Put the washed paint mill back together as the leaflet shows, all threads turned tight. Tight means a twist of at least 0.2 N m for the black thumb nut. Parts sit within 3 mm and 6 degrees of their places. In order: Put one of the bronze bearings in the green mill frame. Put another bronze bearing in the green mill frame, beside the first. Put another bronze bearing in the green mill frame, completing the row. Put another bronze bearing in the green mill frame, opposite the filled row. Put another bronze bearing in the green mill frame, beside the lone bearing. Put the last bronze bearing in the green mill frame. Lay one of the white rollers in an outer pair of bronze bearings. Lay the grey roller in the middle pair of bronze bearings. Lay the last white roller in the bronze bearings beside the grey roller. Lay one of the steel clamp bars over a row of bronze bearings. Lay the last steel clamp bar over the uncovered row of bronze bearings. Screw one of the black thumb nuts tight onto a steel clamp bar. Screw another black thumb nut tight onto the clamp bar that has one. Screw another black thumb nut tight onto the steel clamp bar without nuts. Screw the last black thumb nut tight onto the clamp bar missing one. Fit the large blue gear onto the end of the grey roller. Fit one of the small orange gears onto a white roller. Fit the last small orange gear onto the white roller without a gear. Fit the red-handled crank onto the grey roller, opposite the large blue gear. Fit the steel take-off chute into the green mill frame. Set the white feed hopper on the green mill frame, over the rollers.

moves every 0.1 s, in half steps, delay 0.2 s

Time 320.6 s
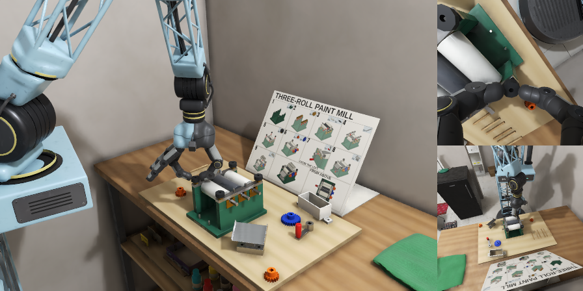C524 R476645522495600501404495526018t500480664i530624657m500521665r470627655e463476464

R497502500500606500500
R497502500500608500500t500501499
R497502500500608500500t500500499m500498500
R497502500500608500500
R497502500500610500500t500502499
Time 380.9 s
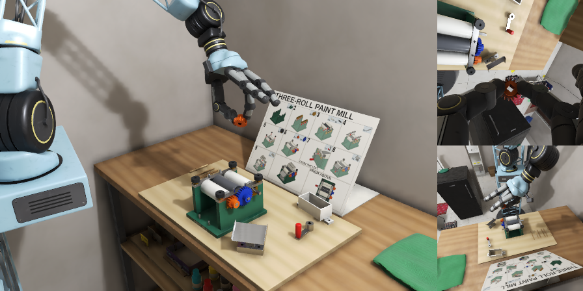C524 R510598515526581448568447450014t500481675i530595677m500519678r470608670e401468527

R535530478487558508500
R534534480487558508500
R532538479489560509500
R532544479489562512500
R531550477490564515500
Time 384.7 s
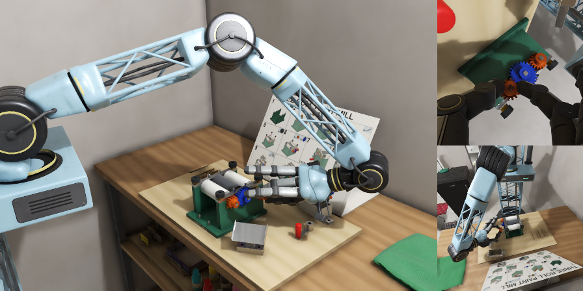C524 R526653505414538532450427453014t500481675i530595677m500519678r470608670e503548504

R497500505
R495500507
R495500507
hold
hold
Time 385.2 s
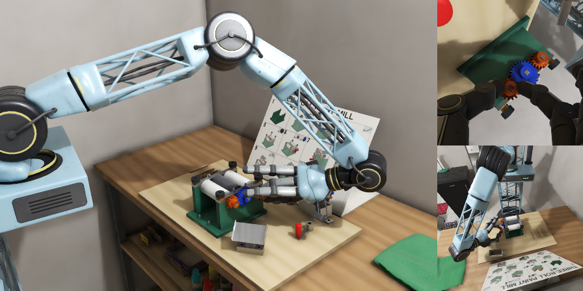C524 R525653506414538532450427453014t500481675i530595677m500519678r470608670e502547505

hold
R499500502494500508500
R498500503488500514500
R497502505488500516500
R497500505491500513500
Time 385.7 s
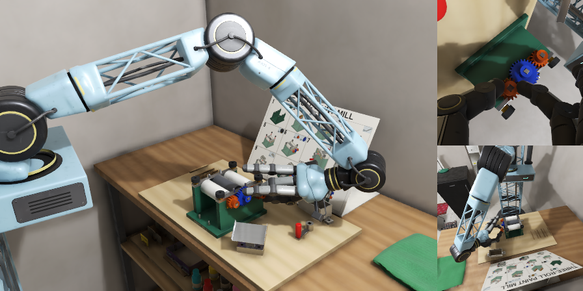C524 R524653507412536531453424455014t500481675i530595677m500519678r470608670e503548505

R494500508
R492500511
R492500511
R494500508
R495500507
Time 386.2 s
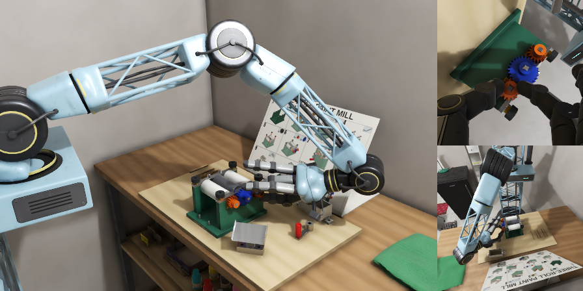C524 R523653509410531529458419459014t500481675i530595677m500519678r470608670e503552507

hold
R499500502
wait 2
Rt500508497m500482492
R501500498t500501500m500499500
Rt500499500m500501500
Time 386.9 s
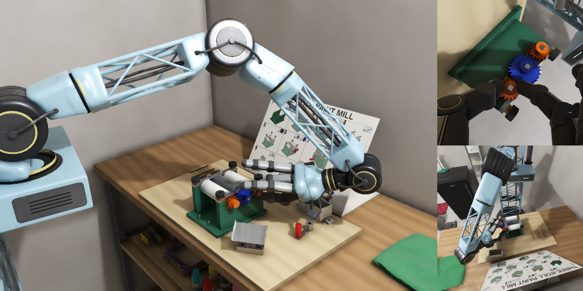C524 R522653510410531529458419459014t500481675i530595677m500519678r470608670e502552508

hold
Rt500499500m500500499
Rt500499500m500500499
Rt500496500m500503500
Rm500504500
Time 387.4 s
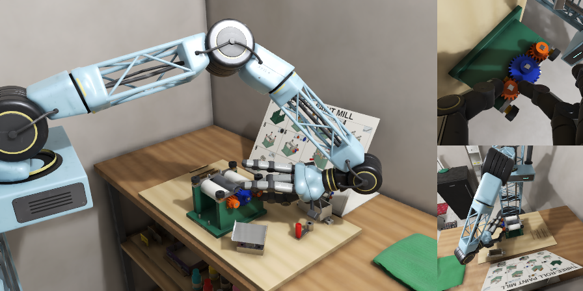C524 R522653510410531529458419459019t500479675i530595677m500521678r470608670e502552508

Rm500502500
Rt500498500i500514493m500501500r500507495
Ri500520488
R503500495t500496500i500520487m500504500r500506495
R507500490t500496500i500516488r500506495
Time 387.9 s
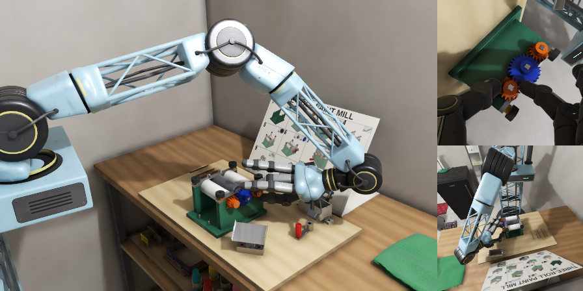C524 R522653510410531529458419459025t500475676i530598675m500524678r470609669e502552508

R517500483500492497500i500511491
R529500479499480492500i500507494r500508494
R536502484503460482500i500504497r500506496
R534502490507438473500r500505496
R531502497509426470500r500506495
